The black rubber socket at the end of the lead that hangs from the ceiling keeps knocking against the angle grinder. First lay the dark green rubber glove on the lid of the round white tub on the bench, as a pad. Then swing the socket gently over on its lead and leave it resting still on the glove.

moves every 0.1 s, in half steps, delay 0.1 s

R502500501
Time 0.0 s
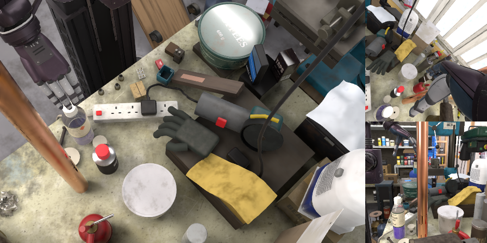C567 R454666342500600500568500427081t513490603i518589604m503590605r489590602l476588586e379643383

hold
Ri501500500r500491501l500498501
R504500501m501500500r500464495l502480506
Ri502500500m502500500r502446473l505455497
Rr502457456l506449473
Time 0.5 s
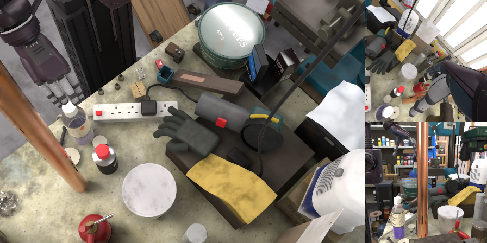C567 R454666342500600500568500427081t513490603i519589604m504590605r490553596l478565591e379643383

Rl503468461
Rl502490471
Rl500500486
Rr500501496
Rl500501498
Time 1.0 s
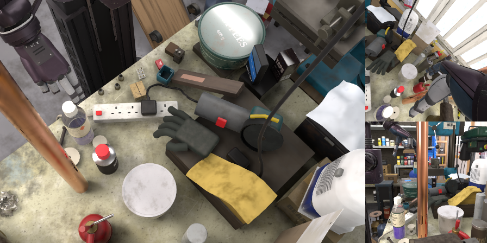C567 R454666342500600500568500427081t513489603i520589604m505590605r491533558l482532551e379643383

R503502500502502497500l500500499
R502508497509506492500
R502516494514510485500e490534484
R506524492520512480500e488548476
R513532493526514477500e490560467
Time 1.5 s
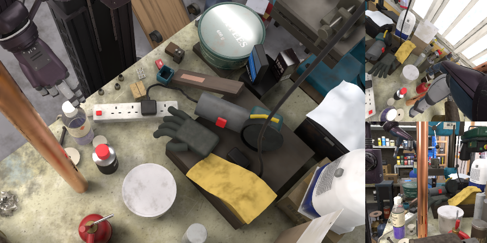C567 R455669341510599509564500423081t513489603i520589604m505590605r491534556l482532550e378649380

R523538493531514473500e495568461
R536542496535514471500e503574454
R551544499542512472500e516576444
R566542506545510475500e529574437
R583540514547508479500e543570429
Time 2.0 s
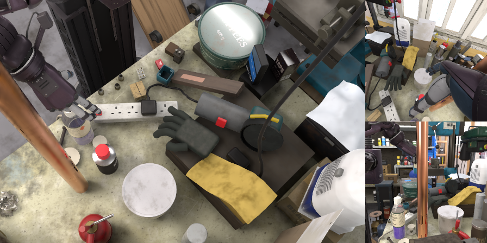C567 R465679341536586538556513418081t513489603i520589604m505590605r491534556l482532550e380667367

R599536526548504484500e561560426
R610530541546500493500
R616526553543498500500
R618518564537496511500
R616516576528496519500e626500433
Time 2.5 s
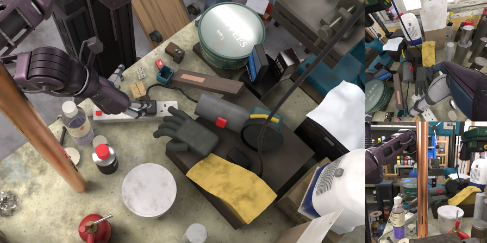C567 R492686352539563567556541428081t513489603i520589604m505590605r491534556l482532550e404683346

R610516581519498528500
R592516580508504532500
R576522575500510536500e599410484
R559524561488516539500e567324515
R541524542478522538500e564326532
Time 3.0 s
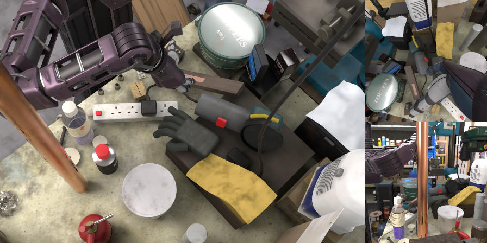C567 R515692371523568570538560430081t513489603i520589604m505590605r491534556l482532550e432664339

R526524523470530535500e570358544
R518522504465534531500e566384552
R508514486462536526500e556398559
R499504472460536519500e545408563
R493496467460536515500e535418563
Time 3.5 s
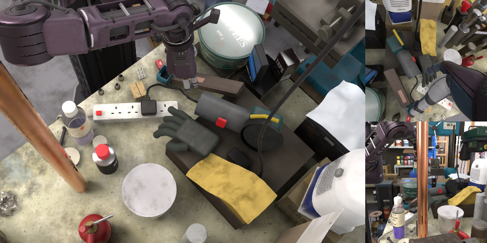C567 R519697369519590540501541409081t513489603i520589604m505590605r491534556l482532550e447634352

R488490463463534509500e528430562
R488486463467530507500e518444558
R489484466472524503500e515456550
R491484475479518501500e510468539
R494488485484512500500e507480526
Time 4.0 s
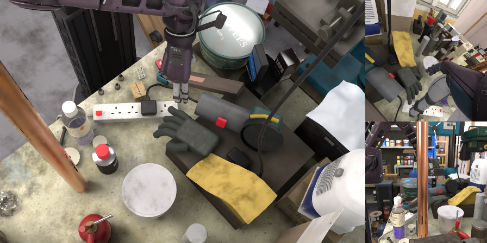C567 R516694359520597511476515404081t513489603i520589604m505590605r491534556l482532550e452620365

R497494495e505490514
R500498500497502500500
hold
hold
hold
hold
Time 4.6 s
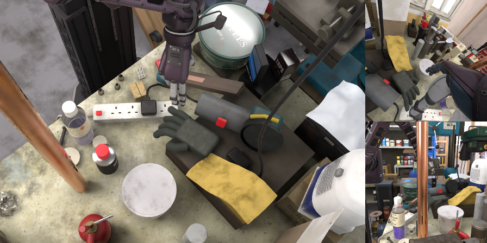C567 R515693358520598507473512404081t513489603i520589604m505590605r491534556l482532550e452619367

hold
R502500504
hold
R502498504
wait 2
R500500503
R503506500500502500500
R506518492500506500500
R514538483498512499500
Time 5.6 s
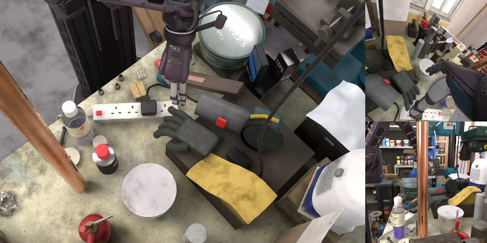C567 R515694358521598506472512405081t513489603i520589604m505590605r491534556l482532550e454619366

R521560470497518495500
R525576461497522495500
R529588454498526493500
R529588454496526492500
R528582458495524493500e552562472
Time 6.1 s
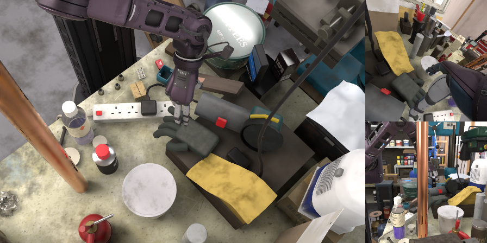C567 R521712348525597501456512411081t513489603i520589604m505590605r491534556l482532550e467630360

R523568467497520495500e539562472
R516548477497514495500
R508528486498510496500
hold
hold
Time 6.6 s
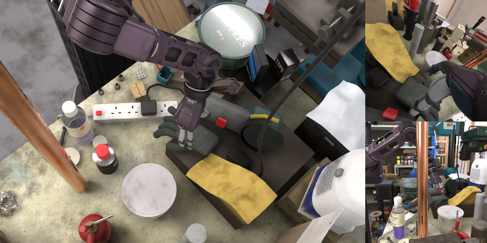C567 R526725340528596495445512418081t513489603i520589604m505590605r491534556l482532550e474640356

hold
hold
R504512501
R506526499
R510540497497500500500e515534487
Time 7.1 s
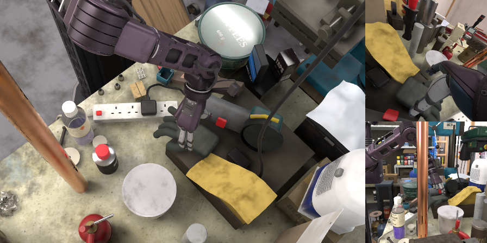C567 R526727340528596495444512418081t513489603i520589604m505590605r491534556l482532550e475641356

R510546497e513546480
R510544497
R510536500
R509528502
R508524503
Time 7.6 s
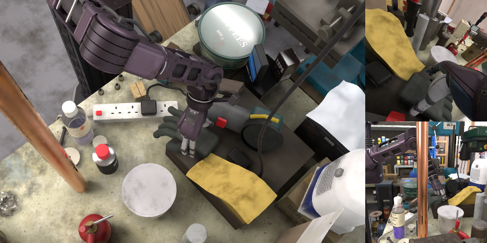C567 R528737339528596494444511418081t513489603i520589604m505590605r491534556l482532550e479651353

R504514501
hold
hold
Rt500505501i500493501m500494500
Rt500512501i500485501m500488500
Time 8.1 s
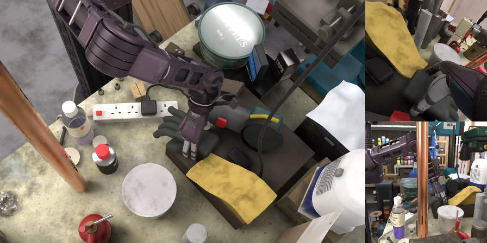C567 R529740339528596494444511418081t513490603i520587605m505588605r491534556l482532550e480652353

Rt500505501m500488500
Rt500496499i500496500m500488500
Rt501516502i499496501m500497500r500500499l501500499
Rt502534502i499491502m500494500r500500497l501500498
R501496506t502546498i499485501m500489499
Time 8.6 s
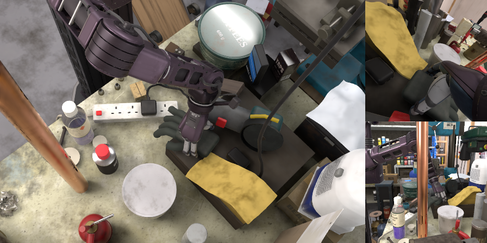C567 R529740339528596494444511418072t513496604i520581605m505581605r491534555l482532549e480652353

R498484506t501539498i499480501m500483499l501500498
R493470505t501535497i499478500m500480498r500500498l501500498
R488452503i499477500r500500498
R482444501r500500498l500500498
R480446500
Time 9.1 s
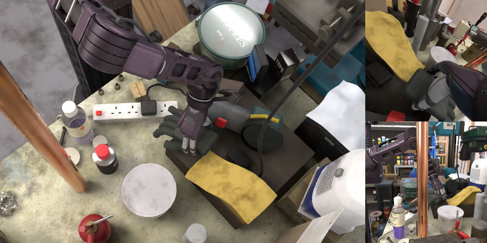C567 R527732339529596494444511418070t513499605i520581605m506581606r492534552l483533547e475647353

R483458499m499481498r500500498l500500498e475470503
R492476501
hold
R500498503r500501498l500501499
hold
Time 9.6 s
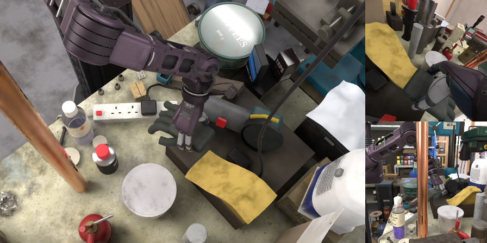C567 R525726338529596494444511418070t513499605i520581605m505581606r492534549l482533544e472643353

hold
hold
R492498494500504500500r500501499l500501499
R484498482502510501500
R472496468502520501500
R462496455502528501500
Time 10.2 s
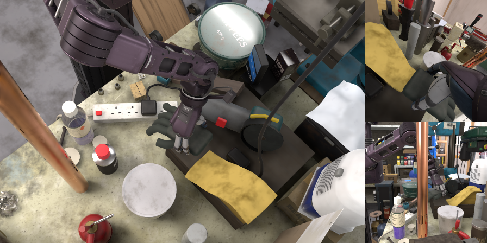C567 R521726334528596493439512422070t513499605i520581605m505581606r492535548l482535543e469643352

R455494444500534500500
R450494438502538501500e471506485
R446494435500538503500e473506486
R446494435500538503500e474508487
R446494435502538501500
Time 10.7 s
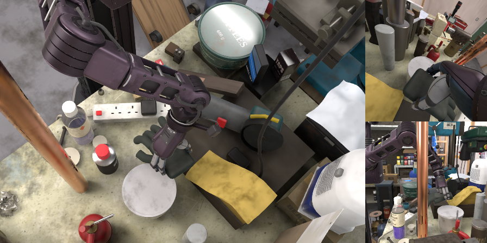C567 R508725318523596485417512445070t513499605i520581605m505581606r492535548l482535543e462645348

R448496437500538500500
R453504443499534502500
R460512454500528503500
R478526473500518500500
R492536491
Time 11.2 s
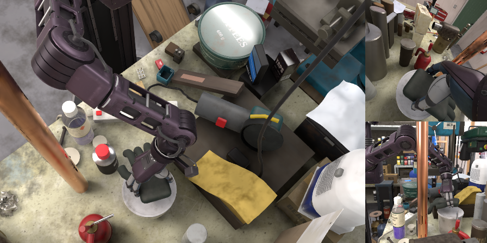C567 R497728304518596481406512469070t513499605i520581605m505581606r492535548l482535543e458651344

R500536503
R501526506t502527500i499483501m499486499r500501499
Rt500509501i500494501m500495500r500500499
R500502503t500499500i500501500m500501500r500499500
Rt500497500i500503500m500503500r500500501
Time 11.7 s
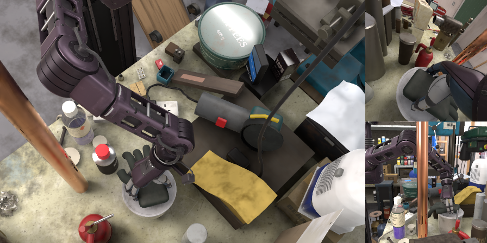C567 R497734304519596480405512470073t513497604i520582605m505582606r492535547l482535543e459654343

Rt500496500i500505500m500505500
Rt500494499i500504500m500507500r500500502l500500502
Ri500504499m500505500r500497503l500499503
Rr500499505l500499505
hold
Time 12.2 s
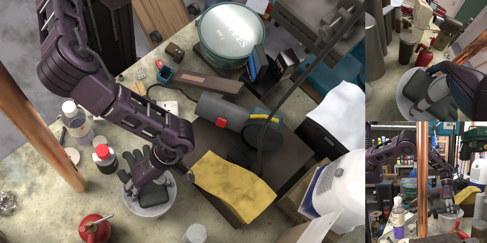C567 R497734304519596480405512470081t513490603i520588605m505589606r492533551l482534546e459654343

Rr500500502
Rr500500502l500500501
Rl500500501
Rr500500502l501499502
hold
R500490503
R500476503
R500450503e493470509
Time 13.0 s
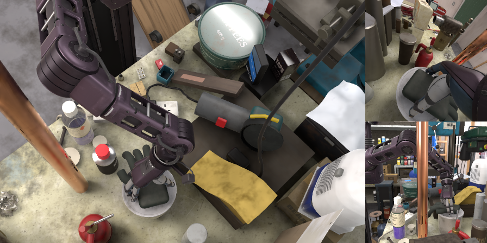C567 R497733304519596480405512470081t513489603i520588605m505590606r492534555l482532550e459653343

R502424504499496502500e488456516
R510424510498488503500e491454518
R521450519498474506500
R528478522497466508500
R534492521497462508500
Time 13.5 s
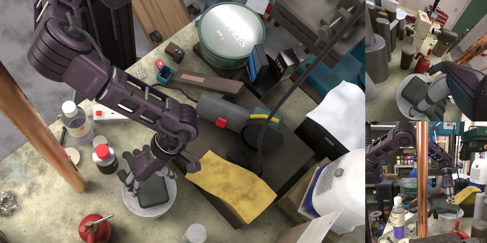C567 R500719306518597481410509458081t513489603i520588605m505590606r492534555l482532550e458644347

R536498523495460506500
R534498524495462506500
R533498526495462506500
R533496526495462506500e511486511
R533498523495460506500
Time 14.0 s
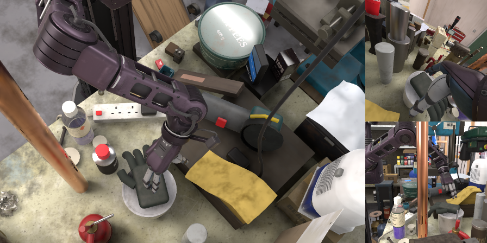C567 R509718311518597484429502430081t513489603i520588605m505590606r492534555l482532550e461642349

R533498523495460506500
R534498524497462508500
R533498523497462508500
R533500523495462506500
R532502525495462506500e498510493
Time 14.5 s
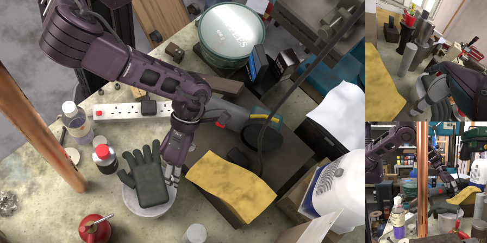C567 R517718317517598486457495410081t513489603i520588605m505590606r492534555l482532550e463641351

R533502526495460506500t499501500m500499499
R533504523497460508500
R534504524495460506500t500503501i500498501m500499500e501512493
R536506526495462506500t500501500i500499500e495522486
R533506523495462506500m500499500e494526485
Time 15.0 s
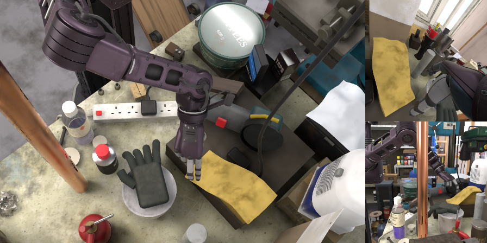C567 R526719322515598488491489401081t513491604i520587605m505588605r492534555l482532550e463644349

R533508523495462506500e492528484
R533508523496462505500t500501500i500500501m500498500e494528485
R534510524497460508500m500499500e495532483
R534508524497460508500t500501501i500498501m500499500e497528488
R534508524495460506500m500499500e497530488
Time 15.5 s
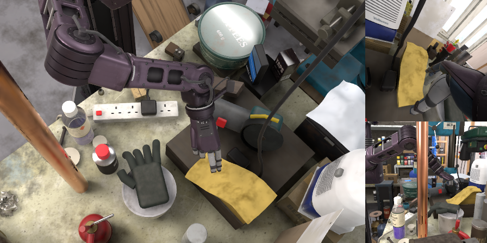C567 R535722328512599490526487404081t513492604i520586605m505587605r492534555l482532550e463651345

R533508523495462506500t500501501m500499500e499528489
R533508523495462506500m500499500
R533508523496464505500t500504501i500501500m500498500
R530508523496464505500t500509502i500498501m500496501r500500499l500501499
R525506520496470505500t500501500i500501499m500499500r499500500l500501500
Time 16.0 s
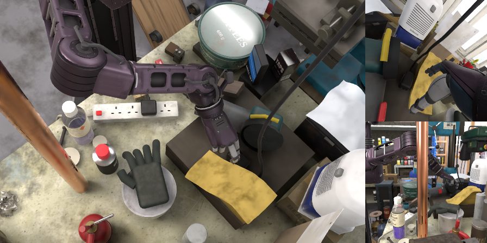C567 R543724333510599490556486419078t513495605i520585606m505585605r492534555l482532550e464656344

R517504514498478503500t500505501i500498500m500497500r500500499l500500499
R511502511499488502500t500497500i500502500m500500499r500500501l500499500
R505500507500494500500t500497499i500499500m500501500
Rt500496499l500500501
Ri500499500
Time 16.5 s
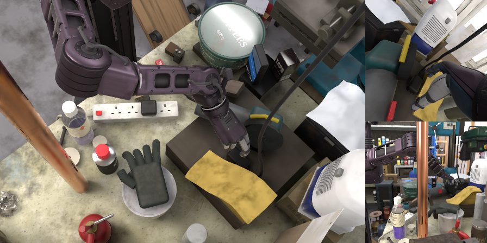C567 R546725335509599490568486428075t513496605i520584606m505583605r492534556l482532550e465657344

hold
R500500503
R507508498
R513516490
R523526480500502500500e517532498
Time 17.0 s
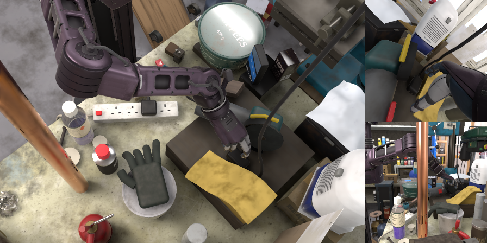C567 R548727334509599490568486428077t513495605i520584605m505584605r492534556l482533550e466658344

R528534474e522544497
R526536477
R518532486
R509526495
R505524497
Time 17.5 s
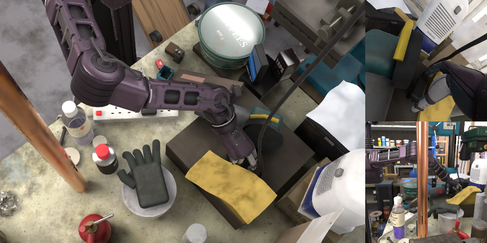C567 R553735328509599490567487427077t513495605i520584605m505584605r492534556l482533550e471667344

R504524498
R503522500
hold
hold
hold
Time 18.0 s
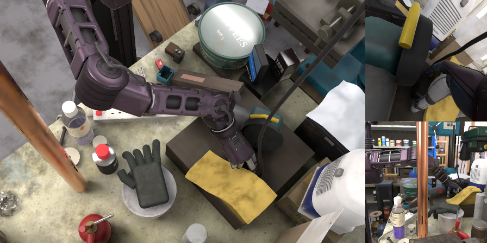C567 R553739328509599490567486427077t513495605i520584605m505584605r492534556l482533550e472670344

Rt500505500i500494500m500494500
R500500503t500511500i500488500m500488500
Ri500489500m500488500
Rt500509500i500490500m500489500
Rt500499500i500501500m500500499
Rt500512500i499495500m500495499r500500498l500500499
Rt501527498i499489500m500489498l501500498
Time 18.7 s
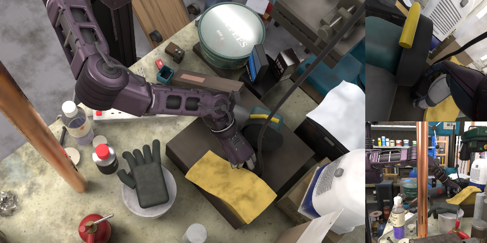C567 R553740328509599490567486427059t513502605i520573606m505573605r492534556l482533550e472670344

Rt502536494i499483499m500484497r500500497
R500496503m500484497l501500498
R498484506t503535493i499482498m499482497r500500498l501500498
R494468508m499482496r500500498
R488456516r500500498l500500498
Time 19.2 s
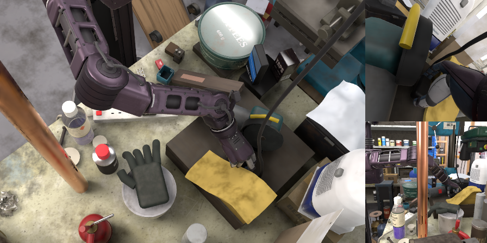C567 R553738328509599490567486427055t513505605i520572606m505573605r492534552l483533547e471668344

R479450524e480458500
R470444535r500500498l500500498
R465442541
R468454538r500500498l500501498
R474466530
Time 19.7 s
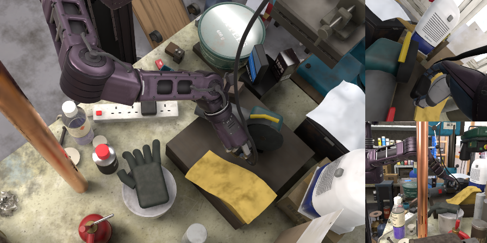C567 R547725335510599490567486427054t513505605i520572606m505572605r492533550l482533545e464658343

R486480517
Rr500501499l500501499
hold
hold
R499498504
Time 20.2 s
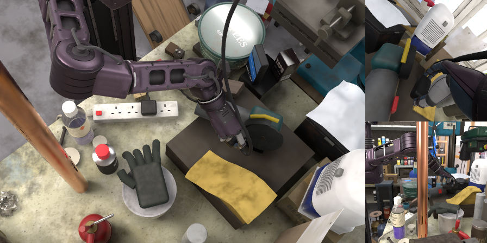C567 R544722338509599490567486427054t513505605i520572606m505572605r492534548l482534543e463657343

Rr499501499
hold
R500498503
hold
hold
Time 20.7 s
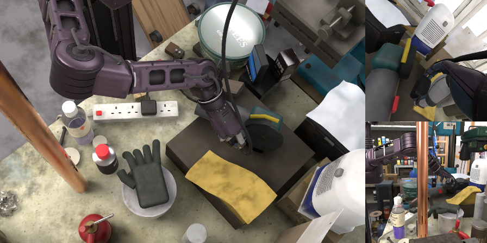C567 R544722338509599490567486427054t513505605i520572606m505572605r491535547l482535543e463657343

hold
hold
hold
hold
R488496496500502500500
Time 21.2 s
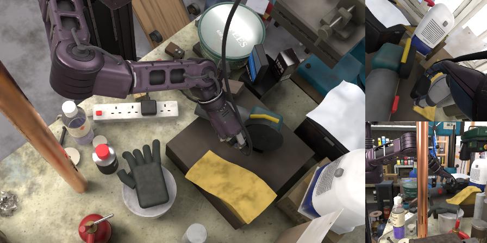C567 R544722338509599490567486427054t513505605i520572606m505572605r491535547l482535543e463657343

R474496487500504500500
R455494473500508500500
R443494466500510500500e447494489
R437494461500510500500e439494490
R434494461499510502500e436498491
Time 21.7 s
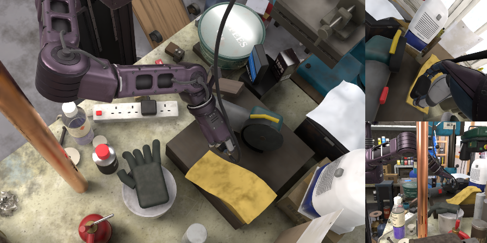C567 R534721331509599490563486423054t513505605i520572606m505572605r491535547l482535543e452656341

R434494461499510502500e432510490
R434492458500510500500e426522491
R434494458500510500500
R434494458500510500500
R434492458499510502500
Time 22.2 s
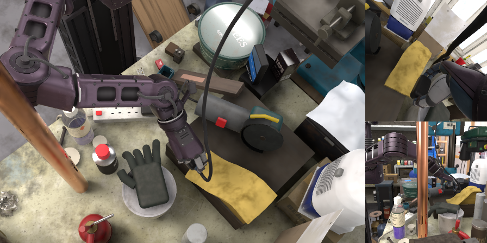C567 R517720320508599489556486418054t513505605i520572606m505572605r491535547l482535543e434660339

R434492461499510502500
R432492460500512500500e434524507
R435494459500510500500
R446504465500508500500
R457514474499508502500
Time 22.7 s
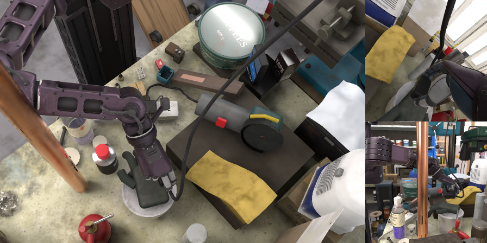C567 R500719309507599488548486414054t513505605i520572606m505572605r491535547l482535543e418665341

R477524487t501535493m500483497r500501500
R492530497
R500528503
R500520503
R500508503
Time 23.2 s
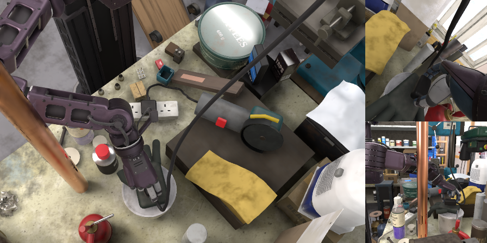C567 R496726306506599488546486412054t512505605i520572606m506573605r491536547l482535543e417668341

R500502503
hold
hold
Rt504534493
hold
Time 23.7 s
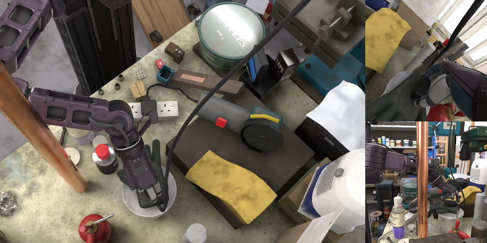C567 R496727306506599488546486412054t512505605i520572606m506573605r491536547l482535543e417668341

hold
hold
hold
hold
hold
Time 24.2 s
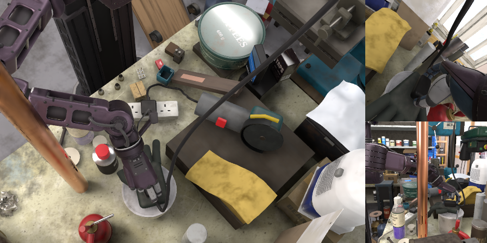C567 R496727306506599488546486412055t512505605i520572606m506573605r491536547l482535543e417668341

R500498503500500497500
hold
hold
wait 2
Rt503526497i499487499m499487498
Rt501509500i499496500m500495500
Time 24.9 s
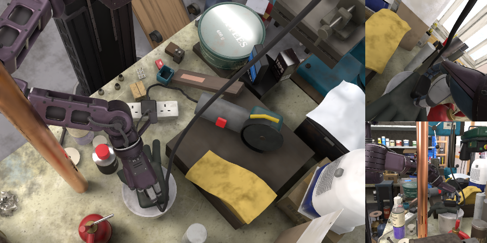C567 R496727306507599488546486412055t513505605i520572606m506572605r491536547l482535543e416669341

Rt500499500i500501500m500501500
Rt499497500i500503500m500503500
Rt500496500i500505500m500505500
Rt500495500i500507500m500507500r500500501l500500502
R500500503i500504500m500505500r500498505l500499503
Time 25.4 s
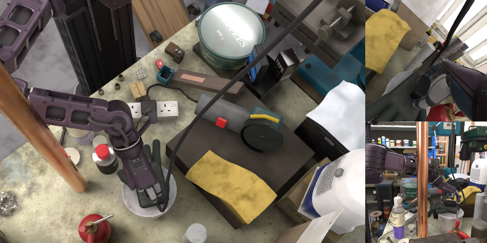C567 R496726306507599488546486412064t513501605i520577606m506577605r491536547l482535543e416669341

Rt500499500r500499504l500500504
R500498503t500499500i500502500m500502500l500499503
R503486502r500500502l500500502
R502472504t500497500i500503500m500503500
R501464506r500500502l500500501
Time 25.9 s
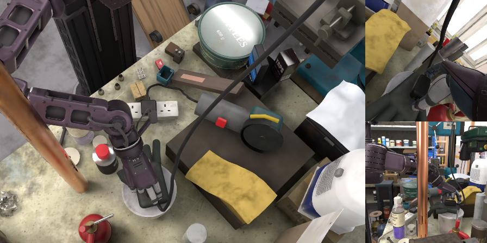C567 R496725306507599488546486412072t513497605i520582606m506582605r492534552l481534548e416668341

R497460513499500502500t500496500i500503500m500504500r500500502l500500501
R495452529
R489442547t500496499i500504499m500505500l501500501e479480511
R484434559r500500501e476476514
R484434563t500497499i500503499m499503500
